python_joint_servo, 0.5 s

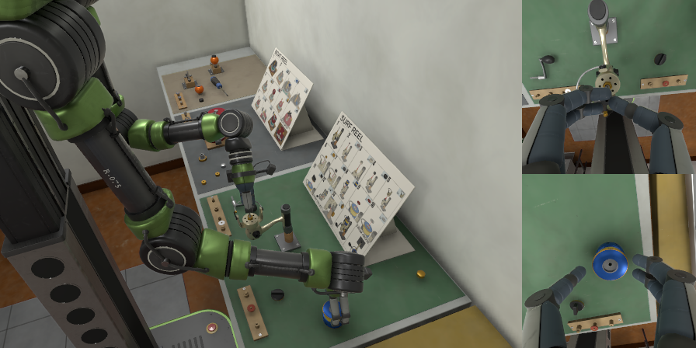R joints 20 6 70 40 -86 74, 477 -288 842, 0 0 -100, -17 -98 0, 66, tips 0 -42 146, 12 41 147, -12 41 147. L joints -29 -8 109 38 -87 110, 360 -7 977, 0 0 -100, -20 -98 0, 1, tips 0 8 129, 12 -6 130, -12 -14 130. Torso joints 811. Base. Camera 217 -796 1725, 18 76 -62, 94 -31 -10
right.servo_j([0.347, 0.110, 1.226, 0.691, -1.499, 1.287])
right.gripper.move(0.066)
right.move_thumb(0.000, -0.042, 0.146)
right.move_index(0.012, 0.041, 0.147)
right.move_middle(-0.012, 0.041, 0.147)
left.servo_j([-0.505, -0.145, 1.902, 0.658, -1.521, 1.915])
left.gripper.move(0.001)
left.move_thumb(0.000, 0.008, 0.129)
left.move_index(0.012, -0.006, 0.130)
left.move_middle(-0.012, -0.014, 0.130)
torso.move(0.811)
base.move(0.000, 0.000, 0.000)

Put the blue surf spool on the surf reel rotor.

right.servo_j([0.347, 0.115, 1.187, 0.694, -1.464, 1.258])
right.move_middle(-0.012, 0.041, 0.146)
left.servo_j([-0.506, -0.148, 1.894, 0.658, -1.512, 1.909])
left.gripper.move(0.000)
left.move_thumb(0.000, 0.005, 0.126)
left.move_index(0.012, -0.007, 0.131)
left.move_middle(-0.012, -0.008, 0.127)
